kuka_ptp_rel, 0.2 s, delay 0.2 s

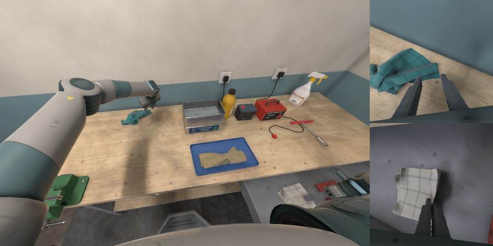R joints 25 84 -101 60 163 -50 -72, 179 -722 775, 0 41 -91, 0 -91 -41, 4. L joints 88 8 -122 54 -104 60 -89, 850 154 972, 39 27 -88, 55 -83 0, 45. Torso joints 858. Base. Head -8 48. Camera 133 -14 1581, 66 -9 -75, -14 -99 0

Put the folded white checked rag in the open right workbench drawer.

R: PTP_REL {A1 -2.08, A2 -4.15, A3 4.10, A4 -9.54, A5 -1.01, A6 -7.67, A7 -1.08}
R: GRIP(5.9)
L: PTP_REL {A1 -0.09, A2 0.02, A3 -0.02, A4 -0.04, A5 -0.05, A6 -0.10, A7 0.02}
SET_torso({t1 1.1})
